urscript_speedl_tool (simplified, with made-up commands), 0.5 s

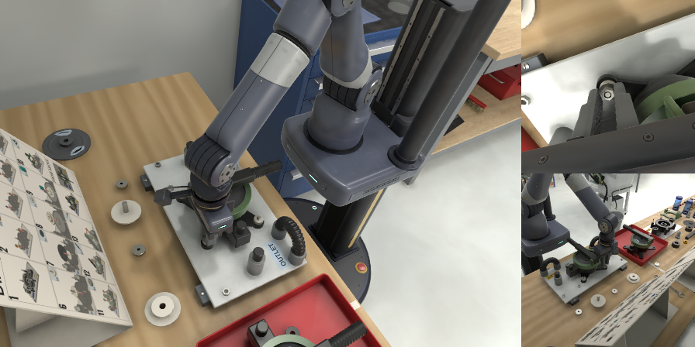R -17 705 457, 1 100 0, -47 0 88, 17. Base. Camera 740, 10 74 67, 99 -13 0

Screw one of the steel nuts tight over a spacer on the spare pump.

speedl(in_tool([0.000, 0.001, 0.000, 0.00, 0.00, 0.24]), a=5)
rq_move(236)
set_base([0.000, 0.000, 0.000])
